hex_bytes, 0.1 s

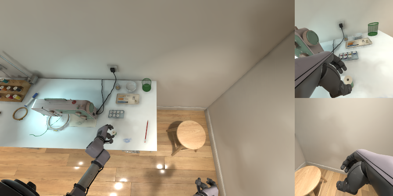R 324 848 -97, 6 91 41, 99 1 -15, 33, tips 15 22 124, 23 71 126, 5 70 125, -11 40 66, -27 38 59. L -251 908 187, 30 95 11, 35 0 -94, 40, tips 15 -19 124, 23 -75 125, 5 -74 125, -11 -40 66, -27 -38 60. Base. Head 22 63. Camera 1737, 0 89 45, 100 0 0

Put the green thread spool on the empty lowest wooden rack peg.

800800800800800800A6B8008008008008008008008008008008008008008008007EE80A85180080080094D800800800800800800800800800800800800800800800800800800800800
